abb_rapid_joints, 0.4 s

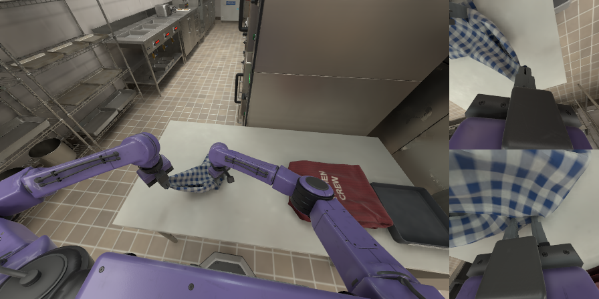R joints 66 -1 93 65 -83 -100 46, 489 85 19, 0 0 -100, 78 -63 0, 30. L joints 69 81 109 137 -58 -110 -34, 358 271 172, 0 -1 -100, -83 56 0, 2. Torso joints 829. Base. Head 8 50. Camera 127 11 691, 64 9 -77, 14 -99 0
T_ROB_R: MoveAbsJ [65.9,-1.4,93.2,64.7,-82.5,-99.9,46.5], vmax, fine, tool0;
T_ROB_R: g_MoveTo 30.3;
T_ROB_L: MoveAbsJ [68.7,81.2,109.0,136.5,-57.9,-110.3,-33.9], vmax, fine, tool0;
T_ROB_L: g_MoveTo 1.8;
Set_torso [829.2];
Set_base [0.0,0.0,0.0];
Set_head [8.0,49.9];

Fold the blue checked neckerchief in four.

T_ROB_R: MoveAbsJ [65.8,-1.5,93.0,64.7,-82.7,-99.6,46.4], vmax, fine, tool0;
T_ROB_L: MoveAbsJ [68.7,81.2,109.0,136.5,-57.8,-110.4,-33.8], vmax, fine, tool0;
T_ROB_L: g_MoveTo 0.0;
